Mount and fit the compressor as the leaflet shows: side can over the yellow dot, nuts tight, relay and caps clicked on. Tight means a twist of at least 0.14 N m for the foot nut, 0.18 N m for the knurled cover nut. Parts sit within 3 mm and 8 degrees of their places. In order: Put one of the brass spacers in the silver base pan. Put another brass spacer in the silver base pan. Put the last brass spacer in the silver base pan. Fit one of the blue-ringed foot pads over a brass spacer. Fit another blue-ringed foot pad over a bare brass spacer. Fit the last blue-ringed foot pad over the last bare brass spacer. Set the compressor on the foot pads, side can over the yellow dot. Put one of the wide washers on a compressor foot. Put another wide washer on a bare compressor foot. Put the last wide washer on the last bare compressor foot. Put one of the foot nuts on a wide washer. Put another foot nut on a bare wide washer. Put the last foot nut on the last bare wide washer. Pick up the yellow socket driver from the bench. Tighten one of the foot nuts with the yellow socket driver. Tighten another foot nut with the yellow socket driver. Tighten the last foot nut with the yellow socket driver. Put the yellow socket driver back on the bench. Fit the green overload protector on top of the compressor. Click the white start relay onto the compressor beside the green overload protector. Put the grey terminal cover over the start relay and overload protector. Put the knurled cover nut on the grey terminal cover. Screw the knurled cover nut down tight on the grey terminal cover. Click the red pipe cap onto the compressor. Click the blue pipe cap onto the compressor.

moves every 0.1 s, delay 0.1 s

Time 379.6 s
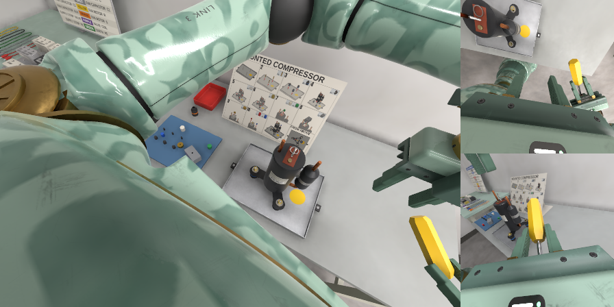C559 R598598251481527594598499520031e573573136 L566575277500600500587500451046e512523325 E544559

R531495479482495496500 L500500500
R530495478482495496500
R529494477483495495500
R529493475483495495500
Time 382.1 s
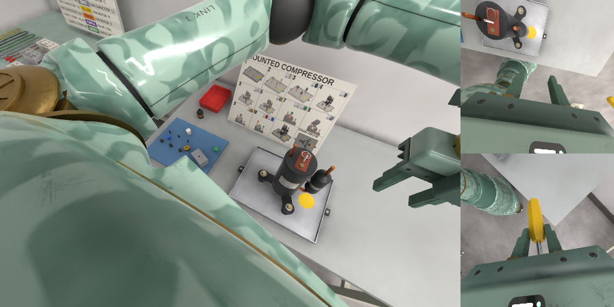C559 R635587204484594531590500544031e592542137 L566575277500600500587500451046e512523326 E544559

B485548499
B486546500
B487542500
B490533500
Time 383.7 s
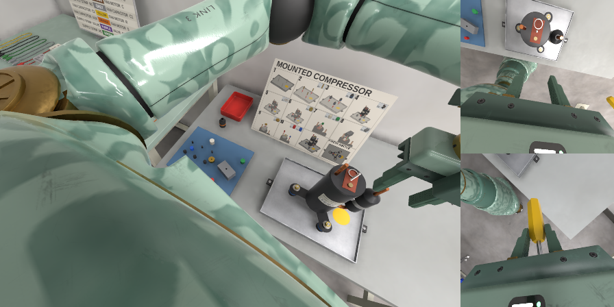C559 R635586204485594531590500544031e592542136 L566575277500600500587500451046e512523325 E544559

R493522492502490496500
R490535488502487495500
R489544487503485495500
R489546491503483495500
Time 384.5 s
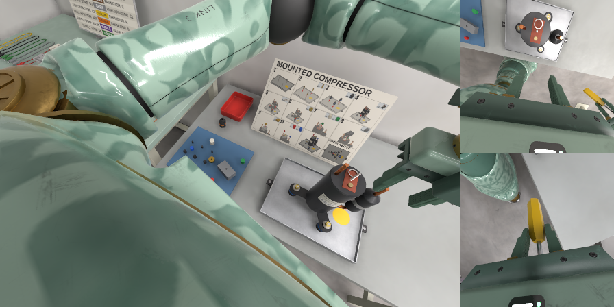C559 R629615200484594530565487575031e585553133 L566575277500600500587500451046e512523325 E544559

R496520513501482497500
R497517515501482497500
R497515516501482497500e515502515
R498513517501482498500
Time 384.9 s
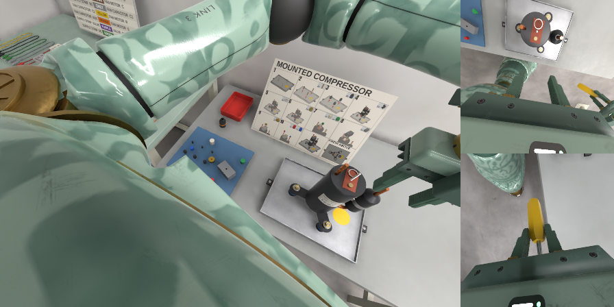C559 R627625205481595526542484589031e591552138 L566575277500600500587500451046e512523325 E544559

R498511520500481498500
R498510521500481498500
R498509522500482498500
R498509522500482498500
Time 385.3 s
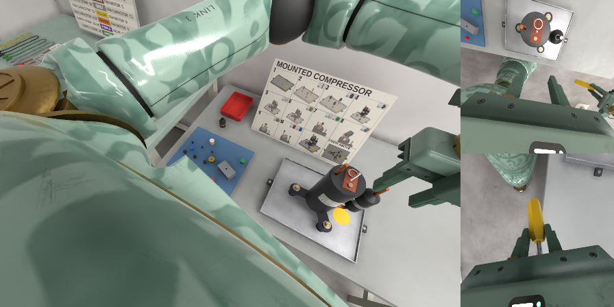C559 R626630214478595520515483597031e594560145 L566575277500600500587500451046e512523325 E544559

R498508522500482498500
R498507522500482498500
R498507522500481499500
R498507521500481499500
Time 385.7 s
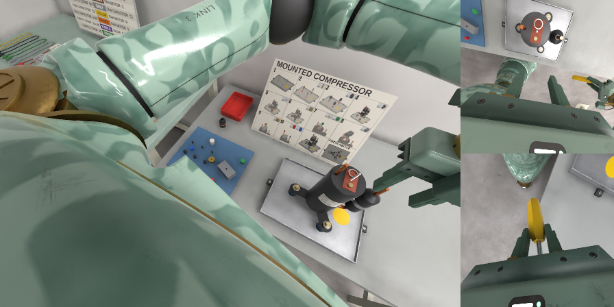C559 R625634223476596513488484598031e596570155 L566575277500600500587500451046e512523325 E544559

R498506520500482499500
R498505520499482499500
R498504520498481499500
R498504520498481499500
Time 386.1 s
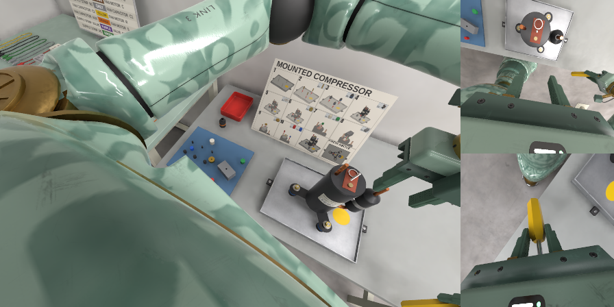C559 R624637232475597505462485591031e598576167 L566575277500600500587500451046e512523325 E544559

R498503519497482499500
R498502519496482499500
R498501518496482499500
R498501518496482498500
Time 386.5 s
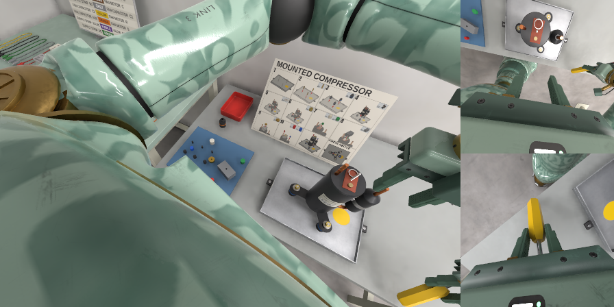C559 R624638240476597493438490578031e600579179 L566575277500600500587500451046e512523325 E544559

R499501518496482498500
R499502518496482498500
R499505517496483498500
R499512515497486498500
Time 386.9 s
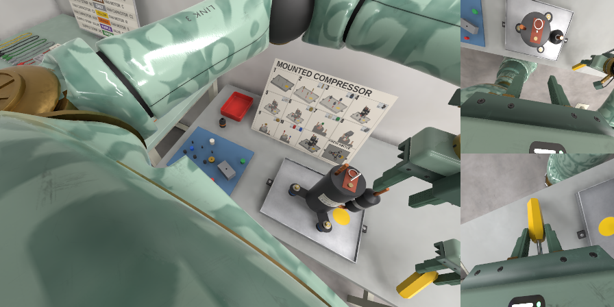C559 R623639247483597482420497560031e600581191 L566575277500600500587500451046e512523325 E544559

R500519511498489498500e490511521
R499525506499494499500
R499529501
R499530499
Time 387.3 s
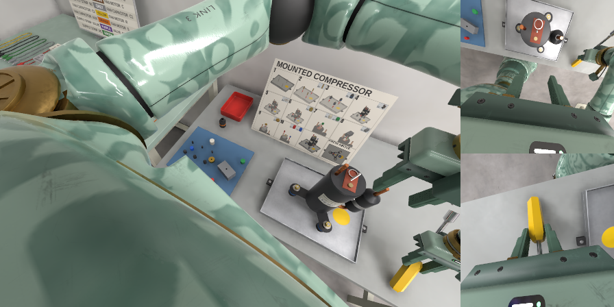C559 R623647251487596477413500549031e597584200 L566575277500600500587500451046e512523325 E544559

R499527498501500499490
R499517499501500499490
R500507499501500499490
R500502499501500499490
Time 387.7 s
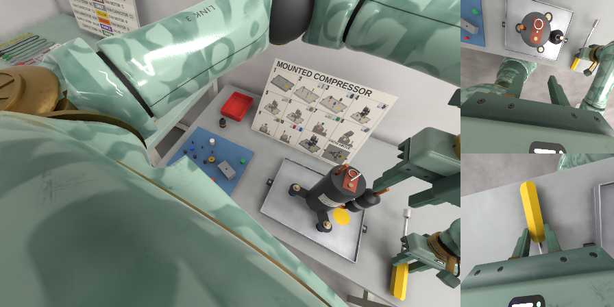C559 R623657251487596476412500548028e594587203 L566575277500600500587500451046e512523325 E544559

R500501499501500499490
hold
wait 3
R500504499
R500507499
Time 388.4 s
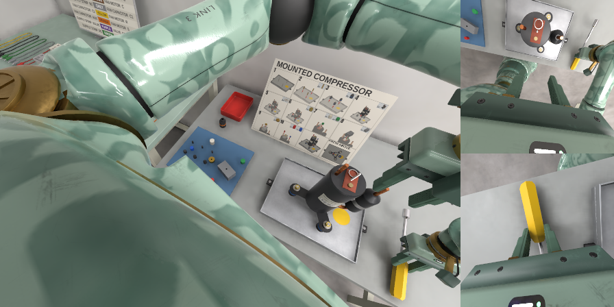C559 R623657251487596476412500548028e594587203 L566575277500600500587500451046e513523325 E544559

R500508499
R500508499502501500500
hold
hold
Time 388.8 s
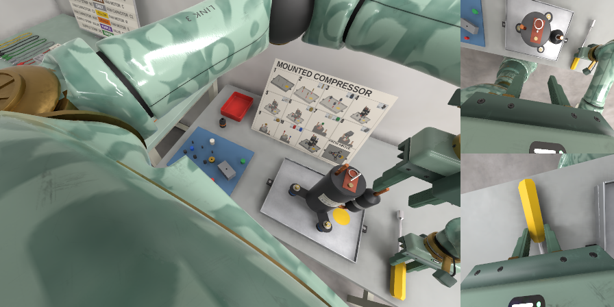C559 R624659252487596476412500548028e594587205 L567575277500600500587500451046e513523325 E544559

hold
R499505499501501499527
hold
hold
hold
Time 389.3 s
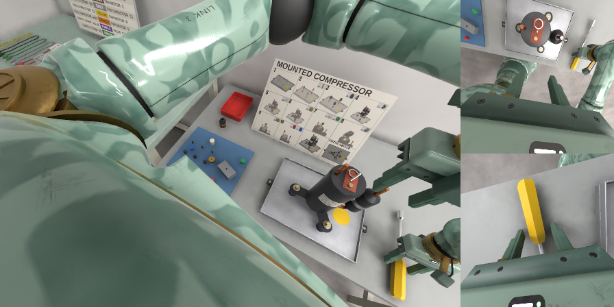C559 R623660251487596476412500548053e593587204 L566575277500600500587500451046e513523325 E544559

R500497499
R500488499
R500478500
R500471500
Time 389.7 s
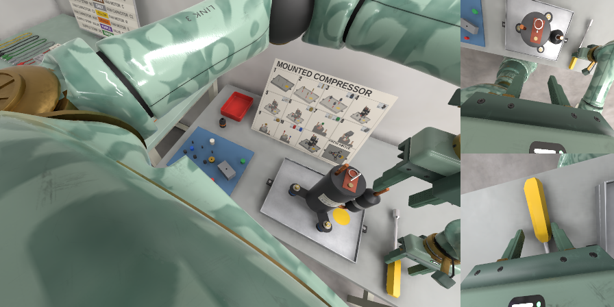C559 R623659251488597477413500548055e594587203 L566575277500600500587500451046e512523325 E544559

R500468500
R500470500
R500476500
R499486500
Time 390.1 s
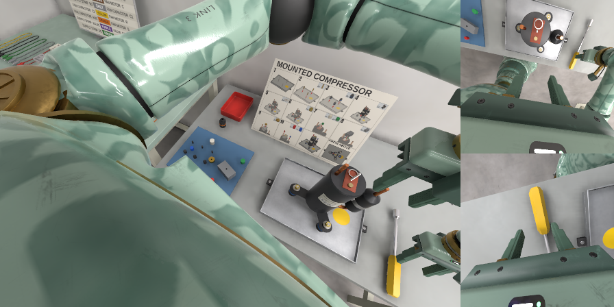C559 R623646251488597478413500548055e597584199 L566575277500600500587500451046e512523325 E544559

hold
hold
hold
R500497500 L499497500
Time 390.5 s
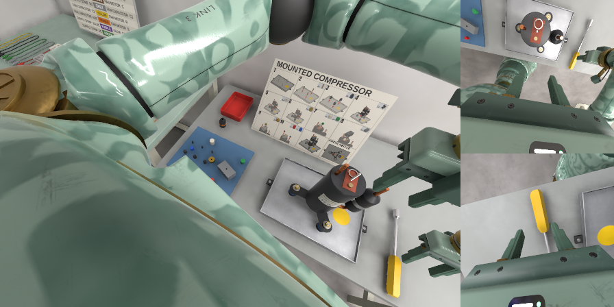C559 R623643251488597477413500548055e598583198 L566575277500600500587500451046e512523325 E544559

R500490500e505485499 L499491499e498486498
R500482500e507472498 L499482499e497474497
R500474499e507465498 L499475499e496468496
R499473498e505467498 L499473500e496469496
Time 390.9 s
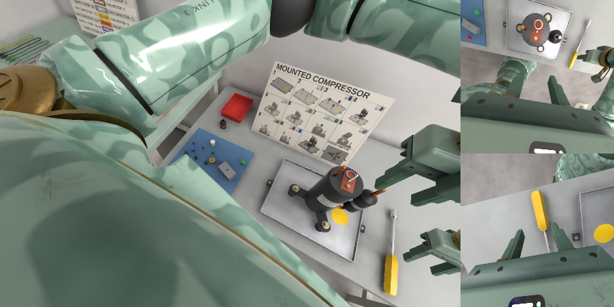C559 R624642252488597477412500548055e601582198 L567574278500600500587500451046e512522325 E544559

R500475500e503469499 L500475500e497473496
R500479500e501473500 L500479500e497477497
R500480500e501474500 L500480500e498478497
R499480499e501474500 L500480500e498478498
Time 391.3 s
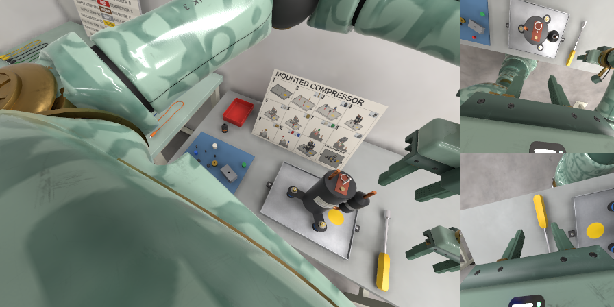C559 R625641253488597477412500548055e604578200 L569573279500600500587500451046e513519325 E544559

R499483499e499476502 L499484500e498481498
Re499483503 L499492500e499489499
hold
hold
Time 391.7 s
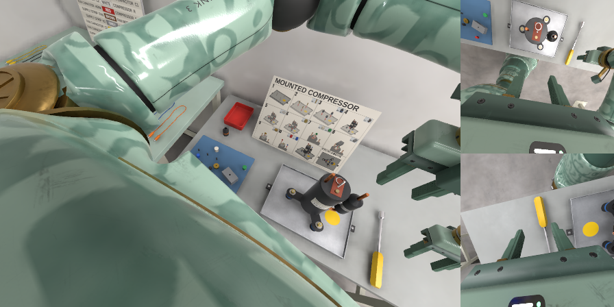C559 R626643254488597477412500548055e605576201 L570575280500600500587500451046e513519326 E544559

hold
hold
R502491489500496500500 L492504508502500499500
R506483477499491501500 L484512517504499498486
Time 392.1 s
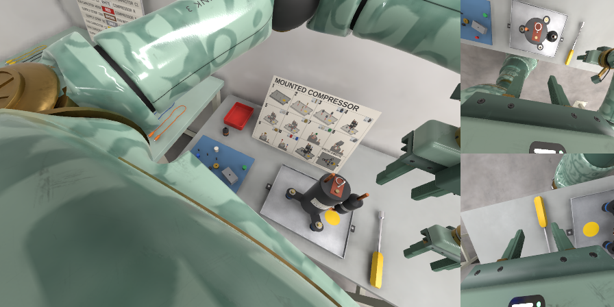C559 R626643254488597477412500548055e604575201 L569575280500600500587500451046e513519325 E544559

R508477466498487501500 L477524523505499497500
R509474461498484501500 L474533526506499497500
R510472458499483501500 L473538527506499497500
R510471457499482501500 L474539527506499497500
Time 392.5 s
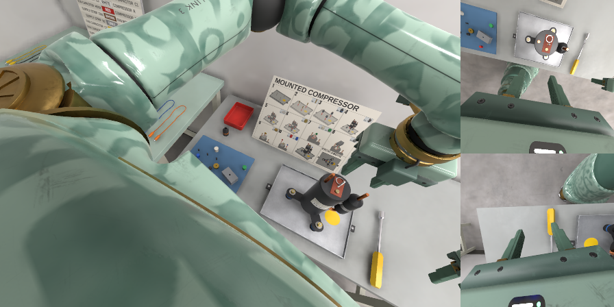C559 R630633240493596474404501529055e608570189 L560586291505600508588500452046e506523334 E544559

R510472456498482502500 L474539527506499497500
R510472457498483501500 L474539527506499497500
R511471457498483501500 L474539527507500497500
R510471457498483501500 L474539527507500497500
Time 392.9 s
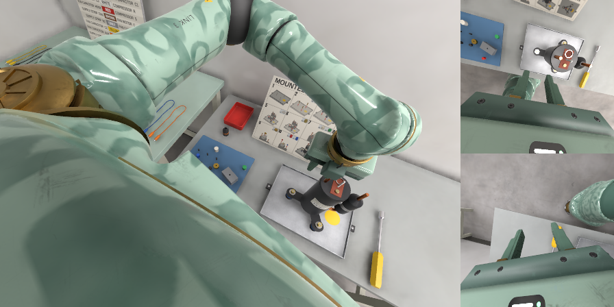C559 R634621222500596471400501504055e609561172 L549603302509598517589500453032e496533343 E544559

R510471458497483501500 L474538527506500496500
R510471460496484501500 L474539527506500496500
R508476467497487501500 L474539528506501497500
R506482476497490500500 L474539528507500497500
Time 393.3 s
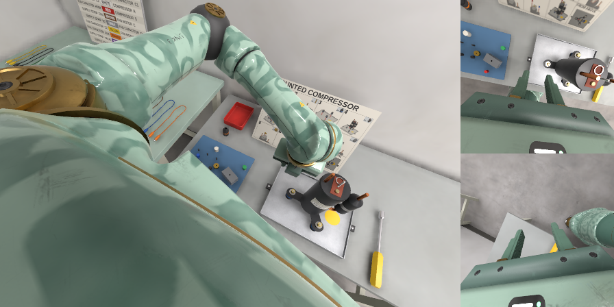C559 R639610205507595468402500480055e607550157 L538620314514596526588500453032e484544348 E544559

R504490487498494500500 L475539527507499497500
L475539527506499496500
R500500499 L475538527506498496500
L474538527507498496500
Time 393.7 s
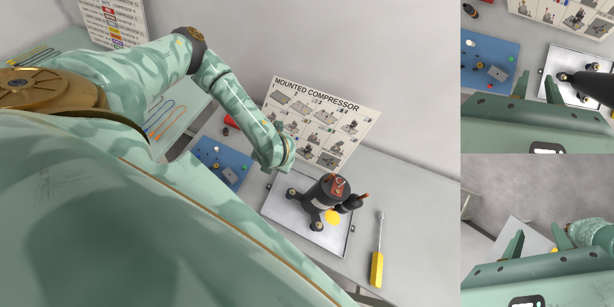C559 R640606200509594467404500472055e605545153 L528637325518592534589500454032e471554351 E544559

L474539527507498497500
L474539527506497497500
L476540526506497497500
L478540523505497497500
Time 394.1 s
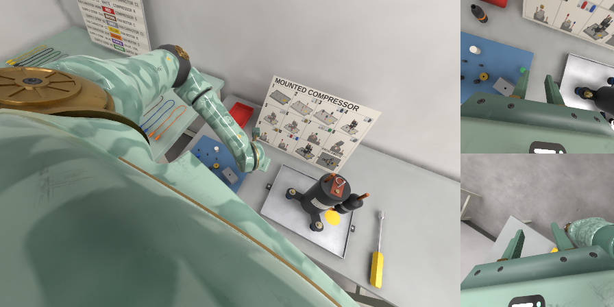C559 R640606200509594467404500473055e605545153 L517653337520588543590500457032e460562350 E544559

L483535516504498498500
L489528510503499498500
L495516505
hold
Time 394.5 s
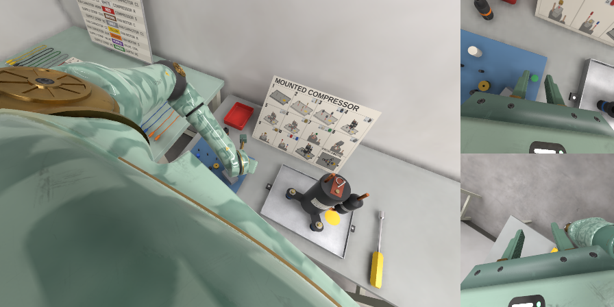C559 R640606200509594467404500473055e605545153 L510667343522585549591500459032e456570346 E544559

hold
hold
L502510500500500500496
L502520500
L502524500
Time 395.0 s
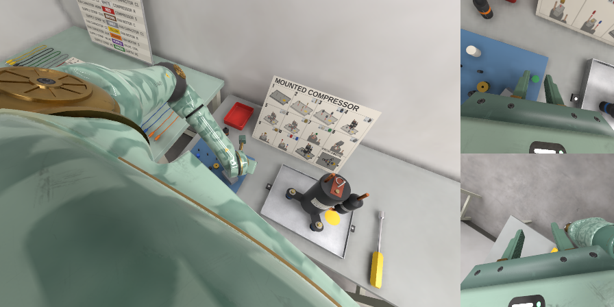C559 R640606200509594467404500473055e605545153 L510669343522585549591500459028e456571346 E544559

L501521499
L500515500
L499509500
L499504500
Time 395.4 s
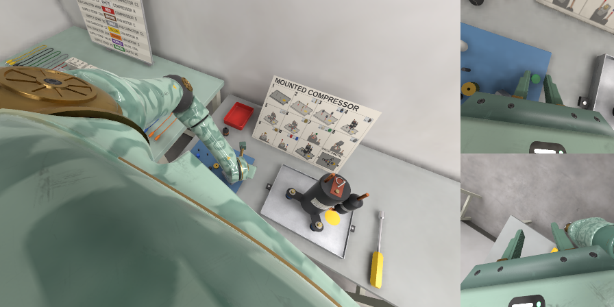C559 R640606200509594467404500473055e605545153 L511678343522585549591500459028e459576342 E544559

hold
L500500500
L500500500500500500472
hold
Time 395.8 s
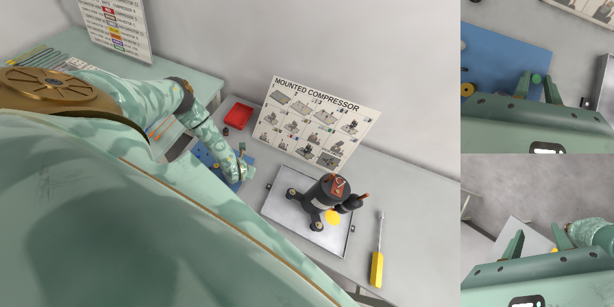C559 R640606200509594467404500473055e605545153 L511679343522585549591500459028e460577342 E544559

hold
hold
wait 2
L500492500
L500479500e496486510
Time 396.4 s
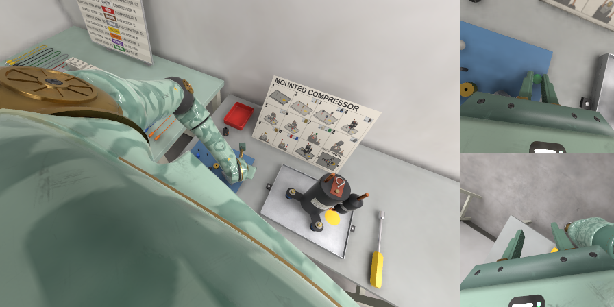C559 R640606200509594467404500473055e605545153 L511679343522585549591500459017e460577341 E544559

L499469500
L499468500
L499476500
L500488500
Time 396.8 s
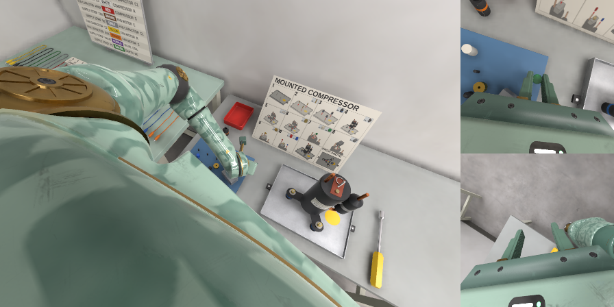C559 R640606200509594467404500473055e605545153 L511670343522585548591500459017e457571346 E544559

hold
hold
hold
L503485496
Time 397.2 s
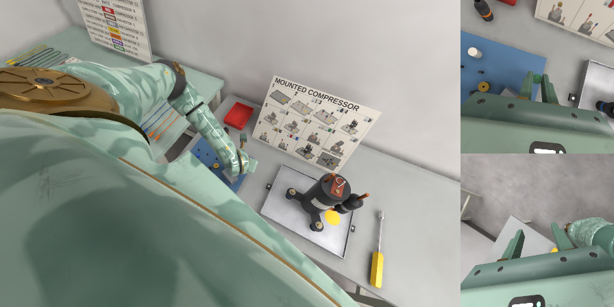C559 R640606200509594467404500473055e605545153 L511666343522585549591500459017e456569347 E544559

L509470492
L517461486
L525460480e518488504
L531460476
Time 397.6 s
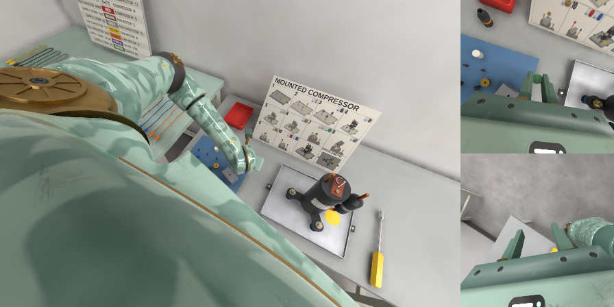C559 R640606200509594467404500473055e605545153 L516653339522585548591500459017e456566348 E544559

L534461475
L535462475
L534462475
L533461476
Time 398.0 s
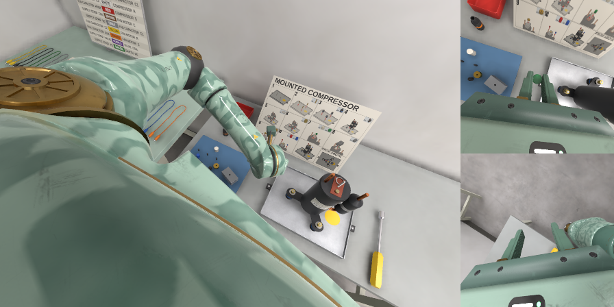C559 R640606200509594467404500473055e605545153 L530637328522585548591500459017e468563348 E544559

L533461476
L533461476
L534461476e542477488
L535462475e542475485
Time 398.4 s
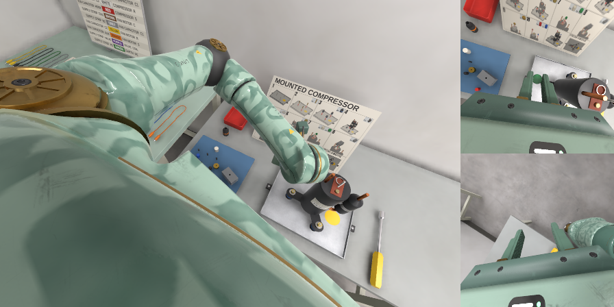C559 R640606200509594467404500473055e605545153 L544621318522585548591500459017e483557345 E544559

L535464474
L535466472
L536471471
L538483471
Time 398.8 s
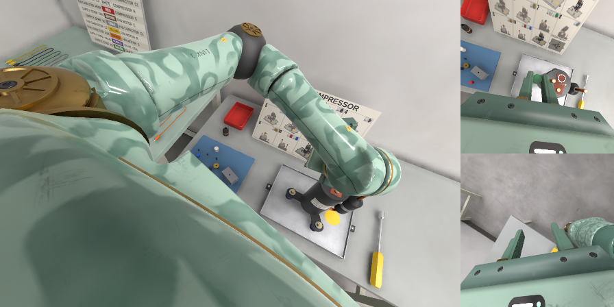C559 R640606200509594467404500473055e605545153 L559606307522585548591500459017e501547337 E544559

L536497473
L524513482
L510523493
L501518500
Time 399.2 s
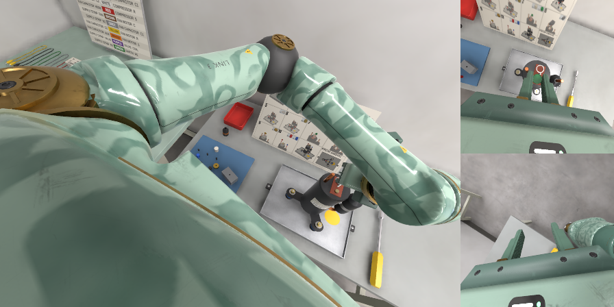C559 R640606200509594467404500473055e605545153 L571606298521585548592500460017e513546326 E544559

L499507501
hold
hold
L505501507
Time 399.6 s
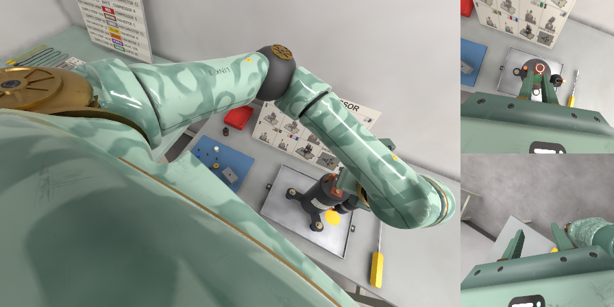C559 R640606200509594467404500473055e605545153 L572610298522585548591500459017e513550325 E544559

L511502515
L514505517
L512508514500500500500
L507512508
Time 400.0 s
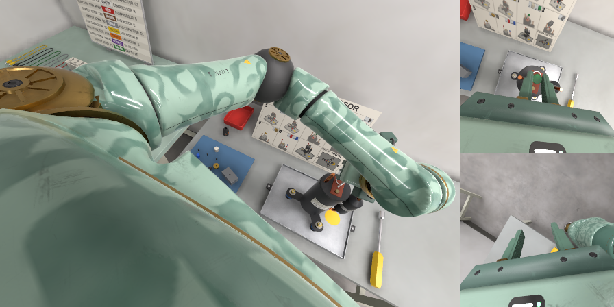C559 R640606200509594467404500473055e605545153 L576612303521585548591500460017e512551325 E544559

L503515503
L500517500
L499516500
L499511500
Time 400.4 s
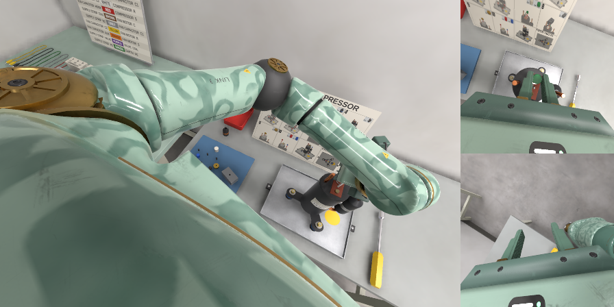C559 R640606200509594467404500473055e605545153 L578618305521585548591500460017e512555323 E544559

L499505500
L500502500
L500502500
L499503499
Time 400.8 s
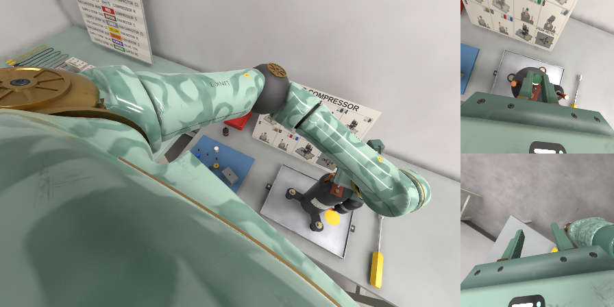C559 R640606200509594467404500473055e605545153 L578621305521585548591500459017e511557323 E544559

L499503499
L499504500
L500504500
L500503500
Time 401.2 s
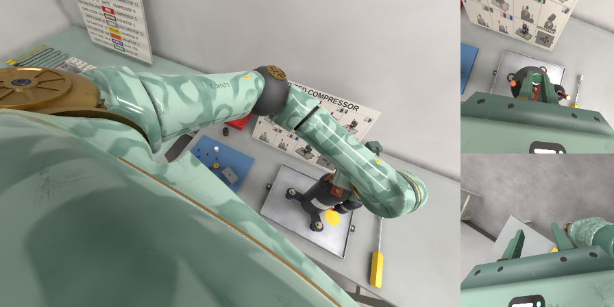C559 R640606200509594467404500473055e605545153 L577623305521585548591500459017e511558323 E544559

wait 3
L499501500
L499502500
hold
hold
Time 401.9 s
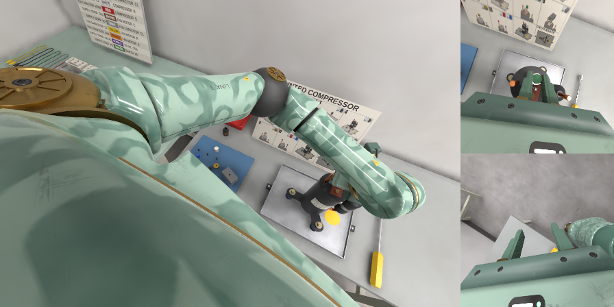C559 R640606200509594467404500473055e605545153 L578623305522585548591500459017e511558322 E544559

L499503500499500501511
hold
L500501500500500500500
L500499500
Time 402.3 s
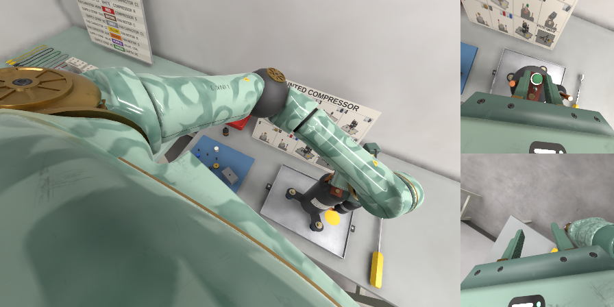C559 R640606200509594467404500473055e605545153 L577624305521585548591500459028e511559322 E544559

L500492500
L499481500
L499471500
L500468500
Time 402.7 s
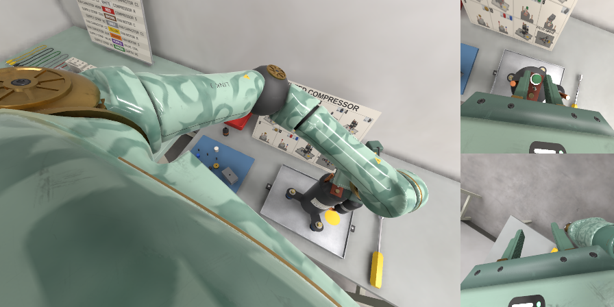C559 R640606200509594467404500473055e605545153 L578621305522585548591500459028e511557323 E544559

L493471505500498500500
L481477514500496500500
L468489523500493500506e480492525
L459505529500491501500e473501527
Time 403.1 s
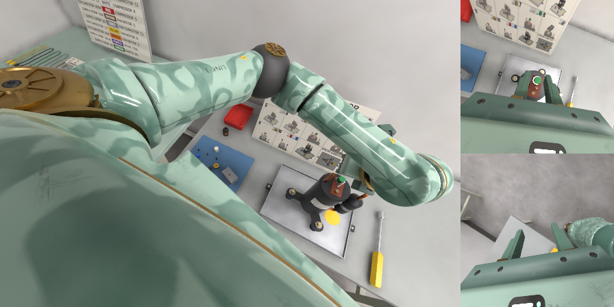C559 R640606200509594467404500473055e605545153 L574609307521585548592499461028e509549328 E544559

L456517531500491501500
L456522531500491501500
L455524530500491501500
L455525528500490500500
